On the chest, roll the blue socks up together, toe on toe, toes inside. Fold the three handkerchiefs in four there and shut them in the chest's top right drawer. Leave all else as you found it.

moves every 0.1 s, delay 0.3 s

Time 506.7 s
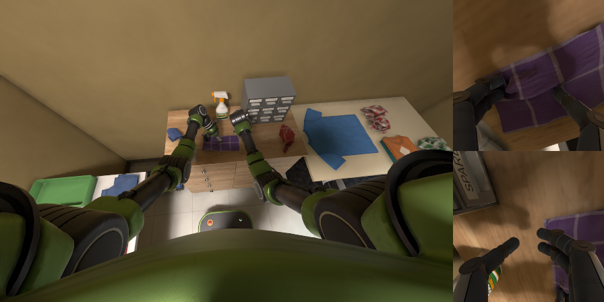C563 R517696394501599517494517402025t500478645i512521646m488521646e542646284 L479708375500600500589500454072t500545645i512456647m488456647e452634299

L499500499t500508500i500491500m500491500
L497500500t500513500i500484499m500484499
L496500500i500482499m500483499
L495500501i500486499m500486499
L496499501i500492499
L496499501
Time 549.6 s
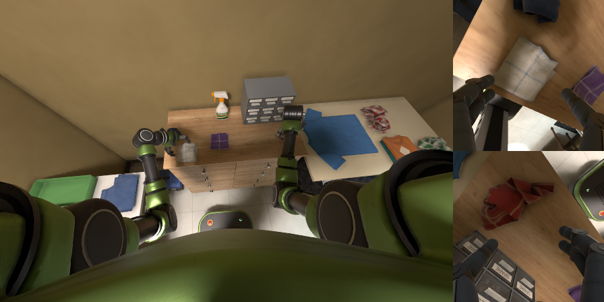C563 R584680377503600505446506416090t500446646i512552647m488552647e559649277 L434689353517598513579478558098t500558645i512443646m488443647e439653255

hold
R507499501
hold
R500499499
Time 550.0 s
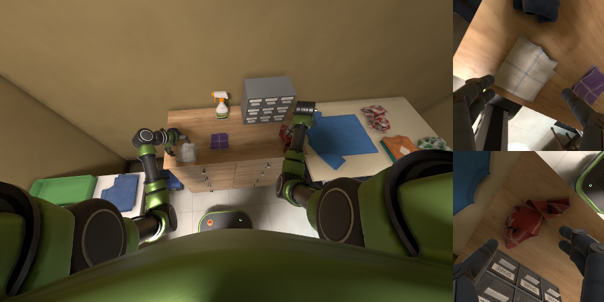C563 R600681380502600503434504425090t500446646i512552647m488552647e564647284 L434689353517598513579478558098t500558645i512443646m488443647e439653255

hold
hold
hold
R499499499
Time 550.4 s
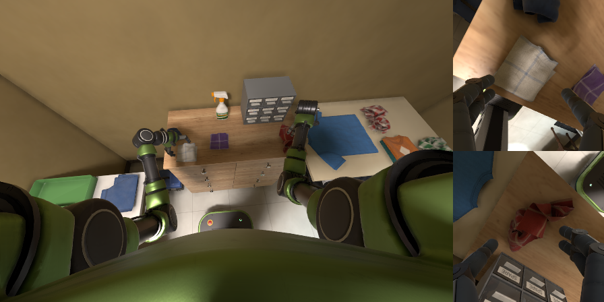C563 R602680380502600503433504426090t500446646i512552647m488552647e564646285 L434689353517598513579478558098t500558645i512443646m488443647e439653255

hold
hold
R499500499
hold
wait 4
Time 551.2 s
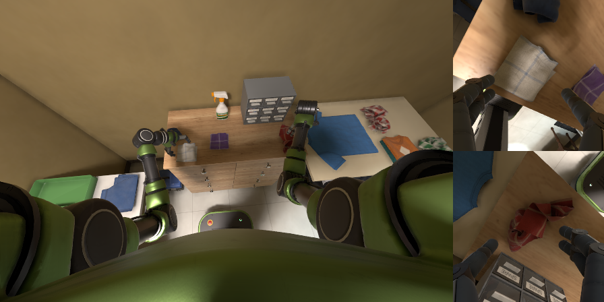C563 R601681380502600503433504426090t500446646i512552647m488552647e564646285 L434689353517598513579478558098t500558645i512443646m488443647e439653255

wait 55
R499502501t500506500i500493500m500493500 L511499504499499501500t500495500i500506500m500504500
R499506502t500511500i500489500m500489500 L523498508498499502500
R499510503499499501500t500511500i500489500m500488500 L534497513497498504500t500495500m500504500
R499513503t500511500i500489500m500488500 L539498516497498504500t500499500m500501500
R499514504499498502500t500511500i500490500m500490500 L543498517497497505500t500493500i500506500m500505500
R498514504499498501500t500506499i500496499m500496499 L545498518497497505500t500499500i500501500m500503500
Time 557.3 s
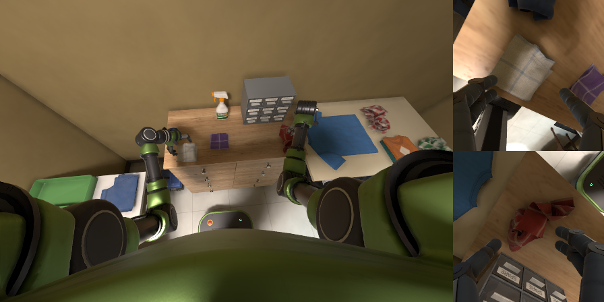C563 R601682381502600503433504426075t500453646i512545647m488545647e564646285 L438688355516598512578480559090t500554645i512448646m488446647e439653255

R498513503499498501500t500502500i500497500m500497500 L547498519497497505500t500493500i500505500m500505500
R498512503499498501500t500505499i500496499m500496499 L549500520496497504500t500502500i500498500m500501500
R499512503t500513497i500489498m500489498 L552502522496497504500m500499500
R499511503t500504500i500497500m500497500 L554504523497496504500m500499500
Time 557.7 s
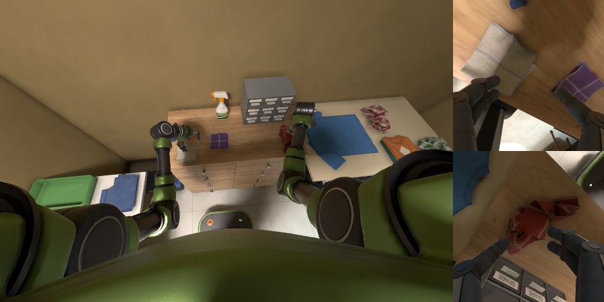C563 R601686382501600501434501425055t500464645i512536647m488535646e564645286 L451688360510599508578487562082t500550646i512452646m488450647e441652259

R499511502500499500500t500497501i500502501m500502501 L555507524497496504500m500499500
R499510502i500504501 L553509522497496504500
R499511501 L547512519497497503500
R499512501500499500500 L540514515498497503500
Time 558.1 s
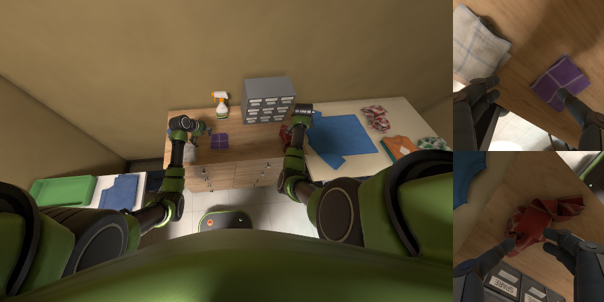C563 R600690383500600500435500424041t500471644i512530646m488529646e565645287 L468689367505600504576494565084t500551646i512450646m488450647e445650267

R499515500 L531519511499498502500
R499519499 L524524507
R499522499 L516531504500499500500
R499523499 L511535502
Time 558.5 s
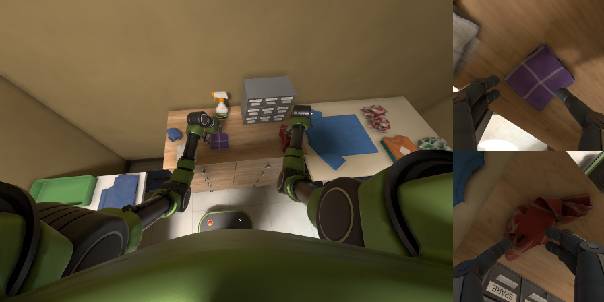C563 R600694384500600500436500423050t500466646i512533647m488532647e564645287 L482693373501600501573499568084t500551646i512450646m488450647e450647276

R499517499 L506528500
L503516499500500500500
L501506499
hold
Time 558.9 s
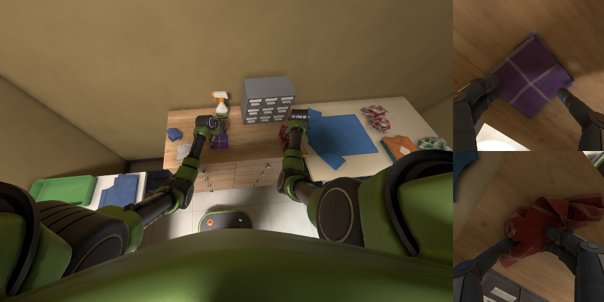C563 R600701384500600500436500423050t500466646i512533647m488533647e564645287 L488703375500600500573500569084t500551646i512450646m488450647e453645279

hold
L499499499
hold
R499499499
L498499499
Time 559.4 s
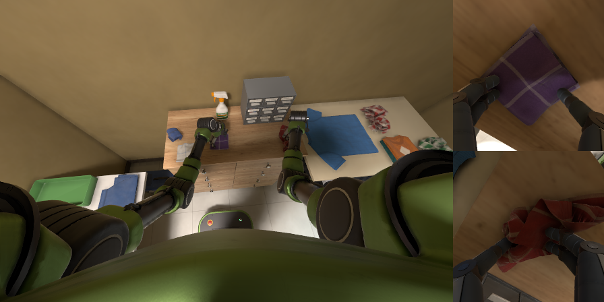C563 R600703384500600500436500423050t500466646i512533647m488533647e564645287 L489706375500600500573500569084t500551646i512450646m488450647e453645279

hold
L498499499
R499498499
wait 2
R499499499
R499500499 L499500499
R499501499 L499501499
R499502499 L499502499
R499502499 L499502499
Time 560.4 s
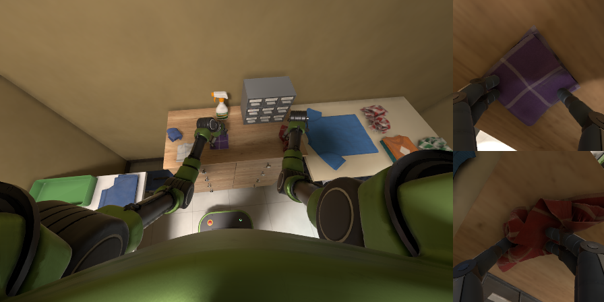C563 R600703384500600500436500423050t500466646i512533647m488533647e564645287 L488706375500600500573500569084t500551646i512450646m488450647e453645279

R499502499 L499502499
R499502499 L499502499
R499502499 L499502499
hold
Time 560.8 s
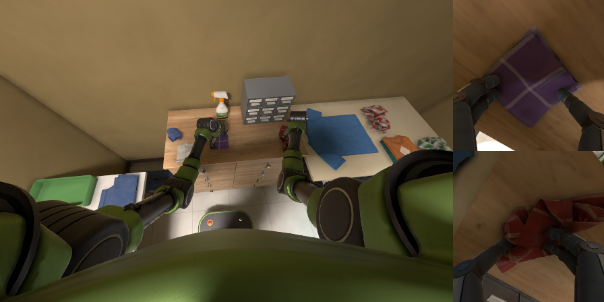C563 R600704384500600500436500423050t500466646i512533647m488533647e564645287 L488706375500600500573500569084t500551646i512450646m488450647e453645279

L500501499
hold
hold
hold
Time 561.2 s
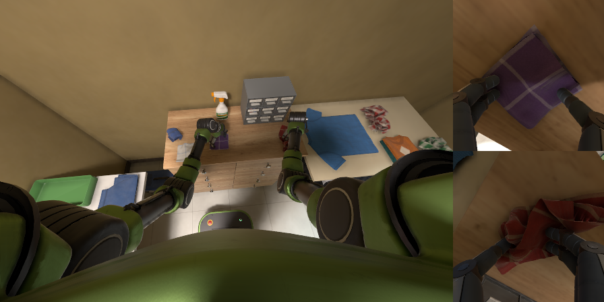C563 R600705384500600500436500423050t500466646i512533647m488533647e564645287 L488707375500600500573500569084t500551646i512450646m488450647e453645279

hold
R499500499
R499501499 L499501499
R499502499
R500502499
R500502499
hold
R499501499
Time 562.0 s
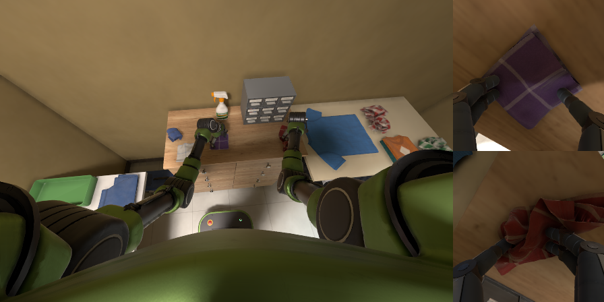C563 R600705384500600500436500423050t500466646i512533647m488533647e564645287 L488707375500600499573501569085t500551646i512450646m488449647e453645279

hold
hold
hold
hold
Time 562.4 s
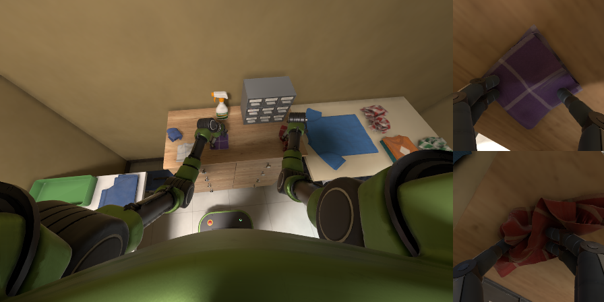C563 R600706384500600500436500423050t500466646i512533647m488533647e564645287 L488707375500600499573501569085t500551646i512450646m488449647e453645280

R499500499
L499501498
R499501499
R499502499
hold
R500502499
hold
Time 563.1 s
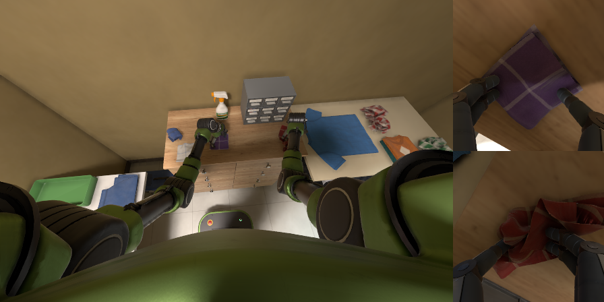C563 R600707384500600500436500423050t500466646i512533647m488533647e564645287 L488707375500600499573501569085t500551646i512450646m488450647e453645280

hold
Ri500501500
hold
hold
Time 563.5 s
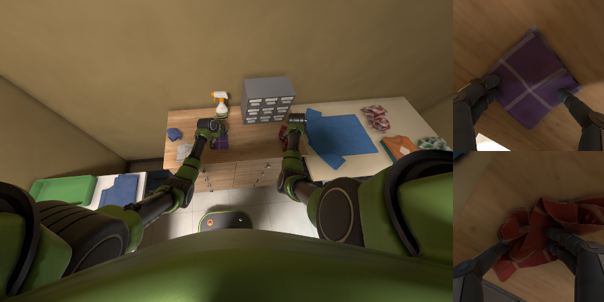C563 R600707384500600500436500423050t500466646i512532646m488533647e564645287 L488707375500600499573501569084t500551646i512450646m488450647e453645280

R495500499500499500500 L497501500
R489500498500498500500 L493501503
R482501497500497500500m500501500 L489501505501499499500m500499500
R478500496501496500500 L487501507
R476501496501495500500i500502501 L485501508
R475501495500495500500 L485501508501499500500
R474501495500495500500 L484501509
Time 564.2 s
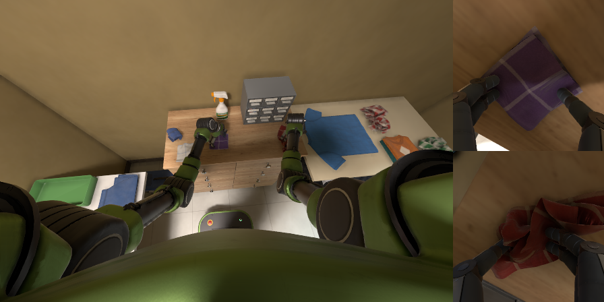C563 R597708384500600500438500422050t500466646i512532646m488533647e563645287 L487707376500600499573501569085t500551646i512450646m488449646e453645280

R474501495500495500500 L484501509m500501501
R473501495500494500500 L484501510i500499501
R472501494500494500500 L484501510501499499500
R471501494500494500500 L483501509
